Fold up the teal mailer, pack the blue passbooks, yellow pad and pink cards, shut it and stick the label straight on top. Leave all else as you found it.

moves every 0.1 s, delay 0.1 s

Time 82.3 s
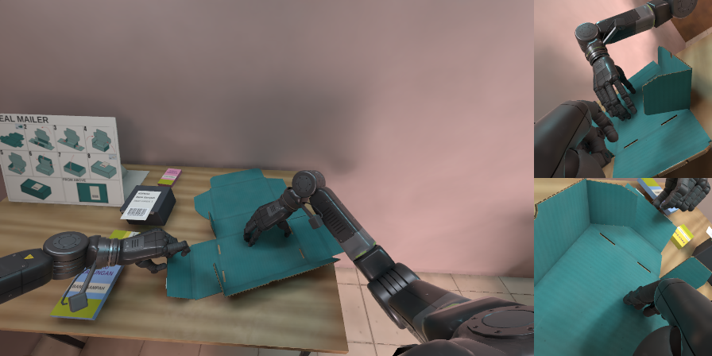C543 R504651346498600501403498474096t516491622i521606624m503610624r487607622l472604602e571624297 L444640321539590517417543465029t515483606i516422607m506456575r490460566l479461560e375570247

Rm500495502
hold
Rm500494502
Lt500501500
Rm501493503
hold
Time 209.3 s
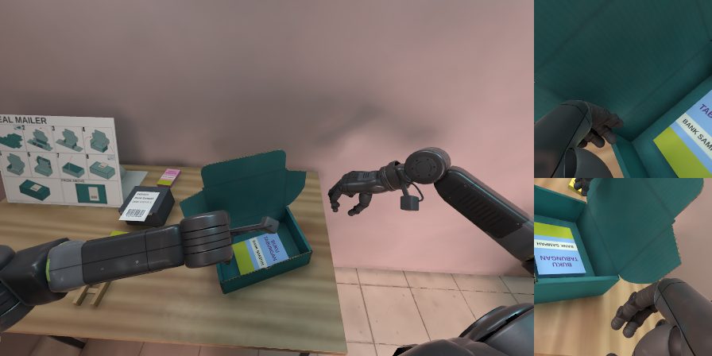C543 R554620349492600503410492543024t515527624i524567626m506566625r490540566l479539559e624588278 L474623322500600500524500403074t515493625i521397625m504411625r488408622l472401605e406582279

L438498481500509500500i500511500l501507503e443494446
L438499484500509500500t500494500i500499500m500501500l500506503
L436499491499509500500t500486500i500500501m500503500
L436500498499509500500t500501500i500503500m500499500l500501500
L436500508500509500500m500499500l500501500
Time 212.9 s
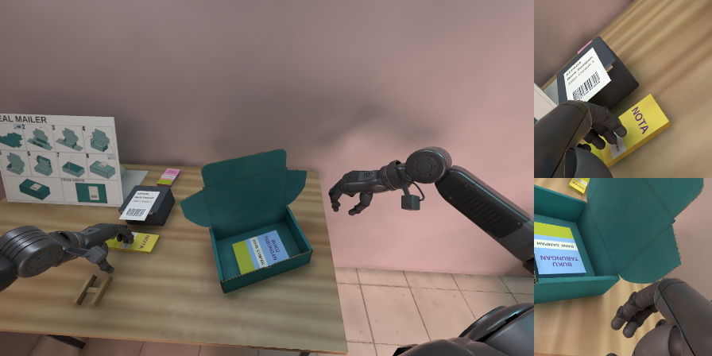C543 R554620349492600503410492543024t515527624i524567626m506566625r490540566l479539559e624588278 L402644329500600500489500401070t515496624i521411625m504411625r488410622l473412610e371575233

hold
hold
hold
hold
hold
L505504494500501500500
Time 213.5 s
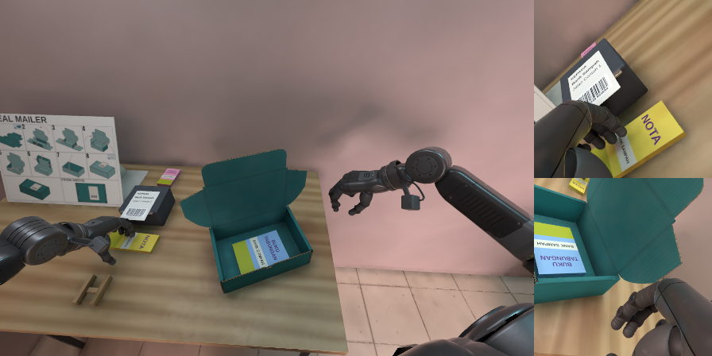C543 R554620349492600503410492543024t515527624i524567626m506566625r490540566l479539559e624588278 L401643333500600500489500401070t515496624i521411625m504411625r488410622l473412610e372576237

L510507489
L512510488
L509510491
L505511495
L502511496
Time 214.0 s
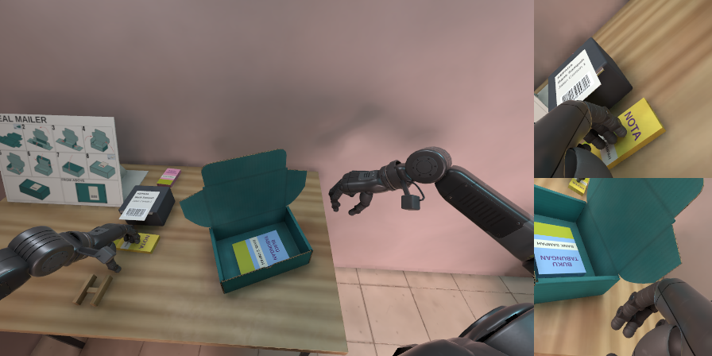C543 R554620349492600503410492543024t515527624i524567626m506566625r490540566l479539559e624588278 L405647329500600500488500401070t515496624i521411625m504411625r488410622l473412610e372578235

L499508491
L498507484e497498490
L497507478e495495486
L497507476
L496507476i500502500m500506501
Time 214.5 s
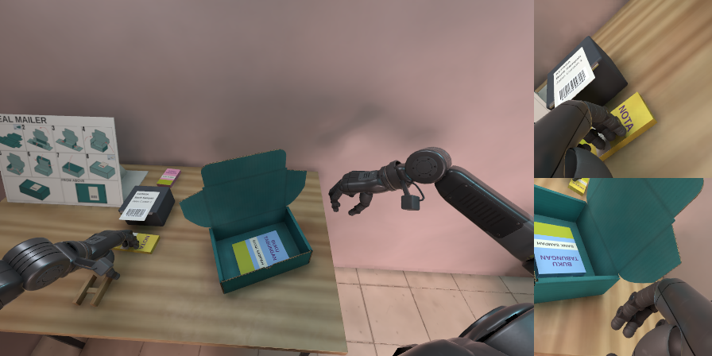C543 R554620349492600503410492543024t515527624i524567626m506566625r490540566l479539559e624588278 L404648325500600503488502401073t515496624i521409625m504406625r488410622l473412610e371577231

L496505477m500507501
L497495485
L497481499m500501500
L497481515m500499500
L494489528i500499500m500498500
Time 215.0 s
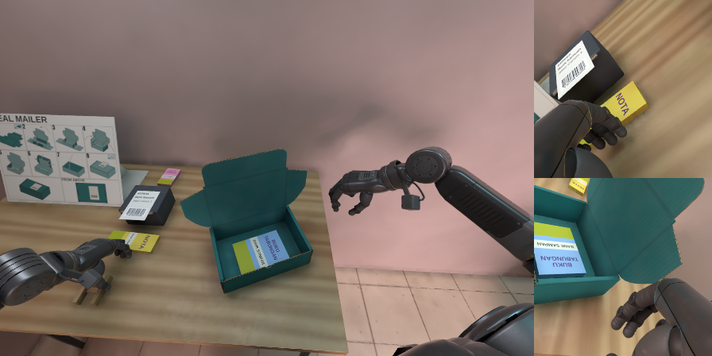C543 R554620349492600503410492543024t515527624i524567626m506566625r490540566l479539559e624588278 L403645319500600500488500401069t515496624i521411625m504412626r488410622l473412610e369575225

L493496536
L492498535
L495498524
L497498510
hold
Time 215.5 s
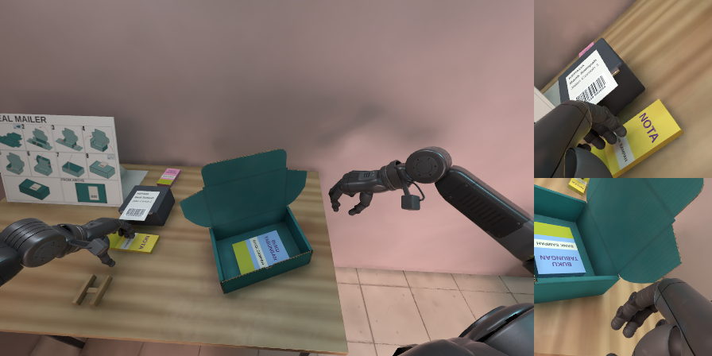C543 R554620349492600503410492543024t515527624i524567626m506566625r490540566l479539559e624588277 L401643332500600499488499401070t515496624i521410625m504411626r488410622l473412610e372576236

hold
hold
hold
L501502495t500503500i500497500m500497500r500497500l499494498
L503503490t500509500i500492500m500492500r500492500l500493498
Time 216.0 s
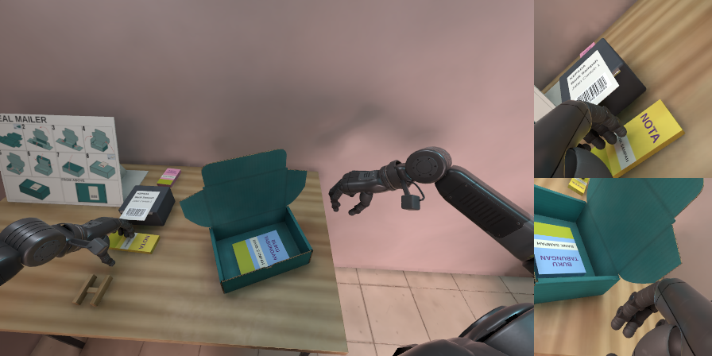C543 R554620349492600503410492543024t515527624i524567626m506566625r490540566l479539559e624588278 L401643332500600500488500401070t515496624i521410625m504410626r488410622l473412610e372576236

L504504486t500513499i500488500m500487499r500487500l500490496
L504504485t500516497i500485497m500484498r500487499l500487493
L504504486t500515495i500484494m500483496r500484496l500485492
L505505486t500515493i500485492m500484493r500487494l500484489
L504505486t501517490i500482488m500482488r500481488l498483487e498498492
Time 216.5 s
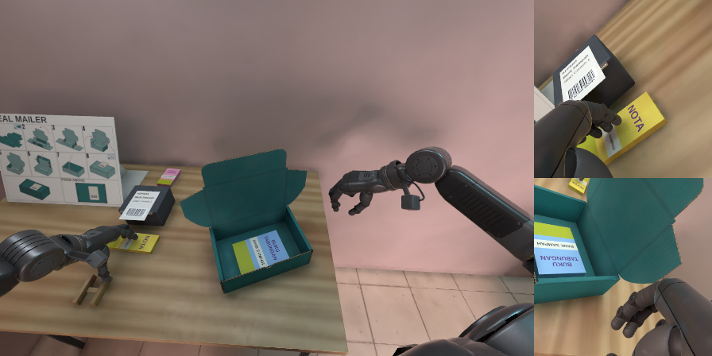C543 R554620349492600503410492543024t515527624i524567626m506566625r490540566l479539559e624588278 L403645326500600500488500401096t515516621i521390621m504389623r487390619l473395602e371576232

L504504487t498513492i500488491
L502502491t499508494i500492494
L501501496t500504496r500497497l499495495
hold
hold
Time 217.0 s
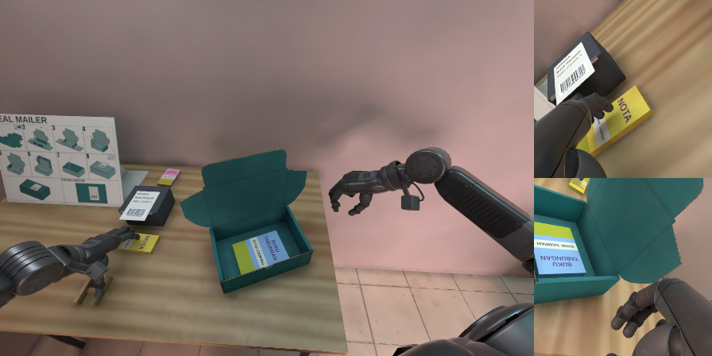C543 R554620349492600503410492543024t515527624i524567626m506566625r490540566l479539559e624588278 L404647322500600500488500401096t515532610i521374611m504374612r487374608l471379589e370576229

hold
L501504507
L501508513
L502510518
L501509517
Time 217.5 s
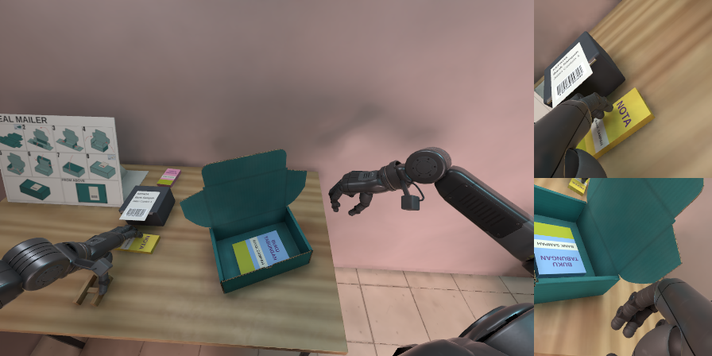C543 R554620349492600503410492543024t515527624i524567626m506566625r490540566l479539559e624588278 L404649325500600500488500401096t515533610i521374611m504374612r487374608l470378587e371577232

L501508515
L501507512
L501508507
L500508504
L500506501
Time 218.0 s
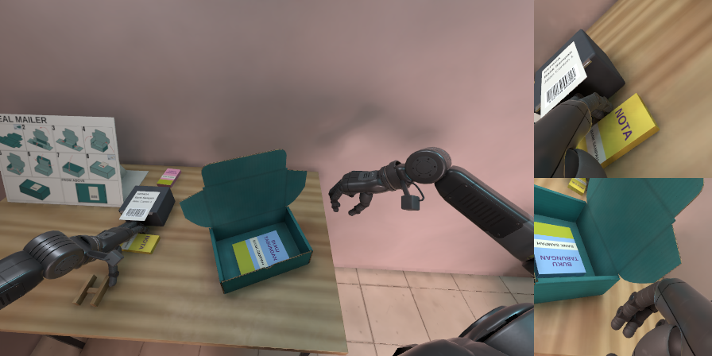C543 R554620349492600503410492543024t515527624i524567626m506566625r490540566l479539559e624588278 L405653331500600500488500401096t515533610i521374611m504374612r487374608l470378587e374580238

hold
hold
hold
L499498500t500497503i500504503m500503503r500501502l501503503
L499497500t500491506i500509507m500508507r500507506l501508508
L499496500t500488508i500513509m500512509r500511509l501511510
